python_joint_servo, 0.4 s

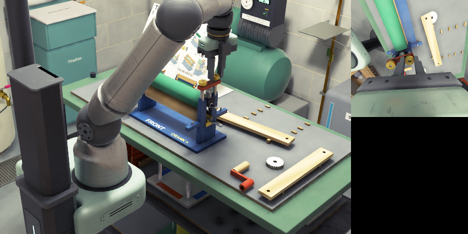R joints 76 34 94 112 -35 74 -48, 447 -39 242, 0 1 -100, 98 -21 0, 25. Torso joints 526. Base. Camera -645 -963 904, 62 61 -50, 71 -70 2
arm.servo_j([1.332, 0.600, 1.643, 1.949, -0.619, 1.295, -0.846])
arm.gripper.move(0.025)
torso.move(0.526)
base.move(0.000, 0.000, 0.000)

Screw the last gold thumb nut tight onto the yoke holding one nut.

arm.servo_j([1.322, 0.371, 1.466, 1.952, -0.396, 1.179, -0.168])
arm.gripper.move(0.000)
